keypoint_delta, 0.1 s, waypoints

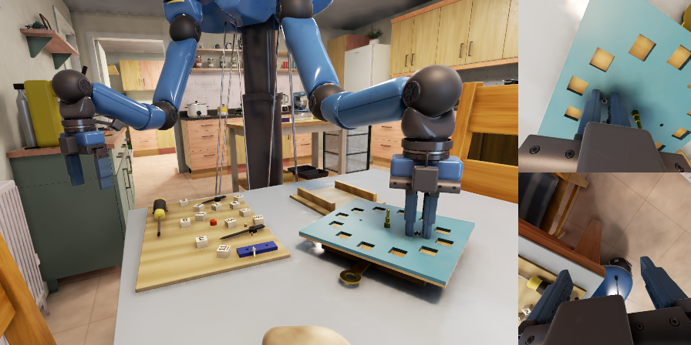R -420 164 651, 0 100 0, -91 0 42, 94. L 259 215 431, 0 100 0, -89 0 45, 14. Base. Camera 267, -1 24 97, 100 5 0

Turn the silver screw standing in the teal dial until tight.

R500500501501499499501500499 L499500500498500491504500508 B500500500
